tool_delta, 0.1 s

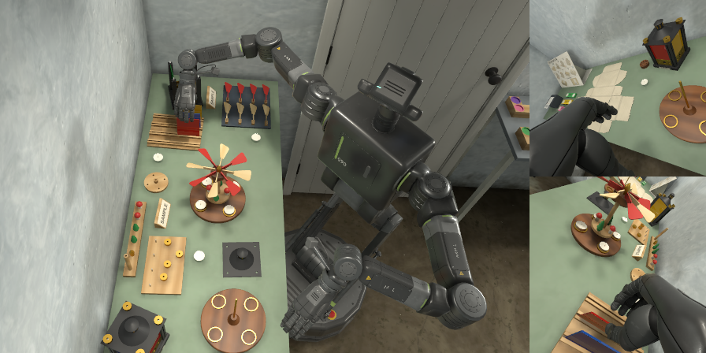R -150 1388 1249, 0 100 7, -3 7 -100, 20, tips 15 30 124, 21 64 126, 4 65 125, -13 65 122, -27 67 109. L 222 1234 433, 0 100 0, 74 0 67, 96, tips 15 12 123, 21 -106 124, 4 -106 125, -13 -107 122, -28 -104 102. Base. Camera 1521, 8 81 57, 99 -10 0

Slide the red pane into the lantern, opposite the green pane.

R500500503500500500499t500500500i500500500m500500500r500500500l500500500 L500500500 B500500500
